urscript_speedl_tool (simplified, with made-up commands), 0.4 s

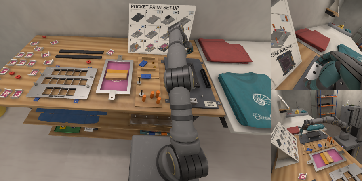R 303 462 640, 1 94 35, 100 0 -4, 47, tips 13 10 105, 18 69 105, 3 69 105. Base. Head 3 54. Camera 543, 0 81 58, 100 0 0

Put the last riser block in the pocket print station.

speedl(in_tool([-0.006, -0.001, 0.016, 0.02, 0.00, 0.01]), a=5)
rq_move(153)
set_thumb([0.000, 0.000, 0.000])
set_index([0.000, 0.000, 0.000])
set_middle([0.000, 0.000, 0.000])
set_base([0.000, 0.000, 0.000])
set_head([0.00, 0.00])
